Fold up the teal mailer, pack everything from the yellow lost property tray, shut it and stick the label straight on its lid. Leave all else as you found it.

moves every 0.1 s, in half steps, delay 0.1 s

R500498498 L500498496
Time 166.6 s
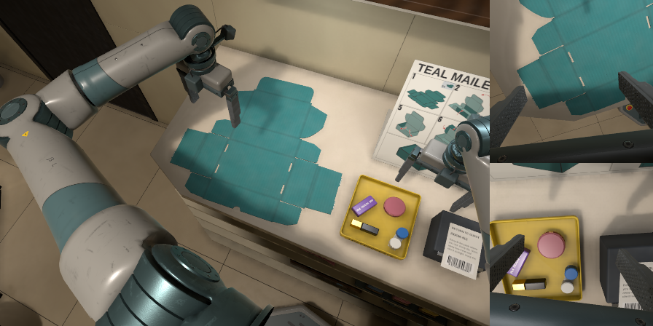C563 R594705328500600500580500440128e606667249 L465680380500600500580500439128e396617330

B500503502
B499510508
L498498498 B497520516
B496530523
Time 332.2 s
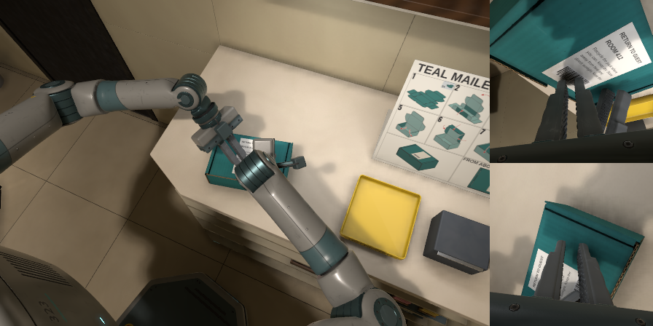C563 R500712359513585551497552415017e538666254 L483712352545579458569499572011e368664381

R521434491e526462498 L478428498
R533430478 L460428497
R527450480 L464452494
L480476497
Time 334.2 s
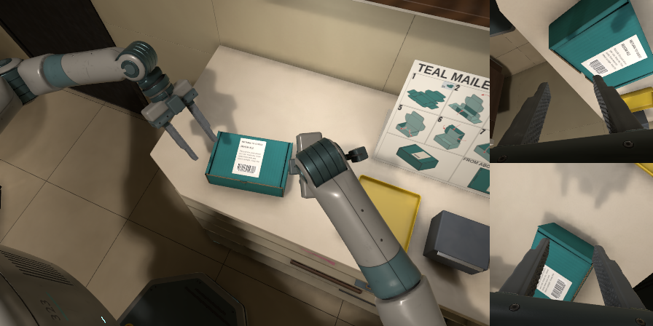C563 R520690342497591541505541409060e553648239 L456690359543581459569500572060e344650388

hold
hold
hold
hold
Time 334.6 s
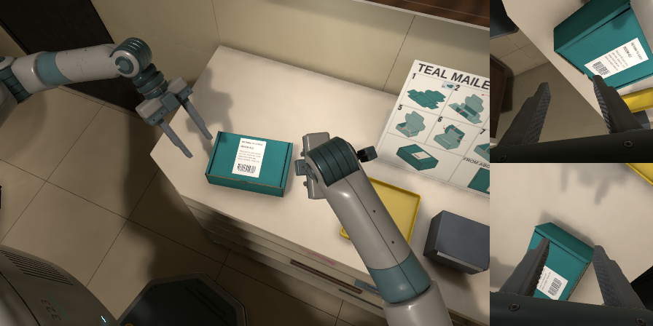C563 R521690341495592540505540408060e554647237 L454690359542581459570500572060e341648388

hold
R500498500
Re500494506
hold
hold
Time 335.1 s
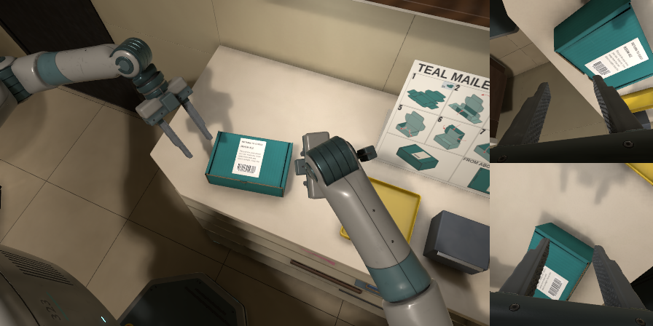C563 R521690341495592540505540408060e554646237 L454690359542581459570500572060e342648388

hold
hold
hold
hold
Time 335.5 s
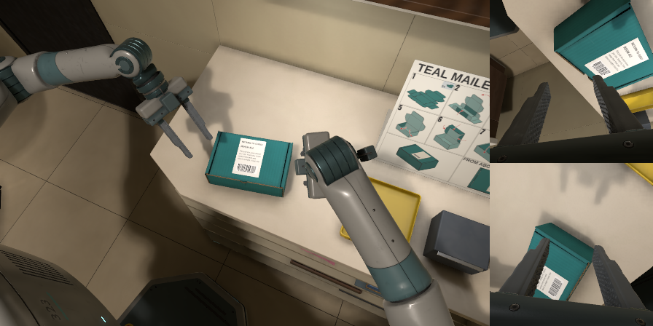C563 R521690341495592540505540408060e555646237 L454690359542581459570500572060e342648388

hold
hold
hold
hold
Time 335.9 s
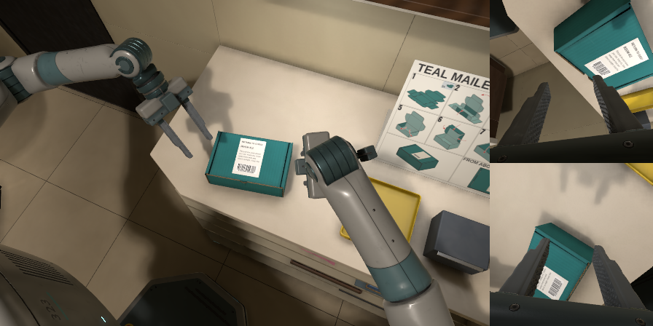C563 R521690341495592540505540408060e555646237 L454690359542581459570500572060e342648388

done
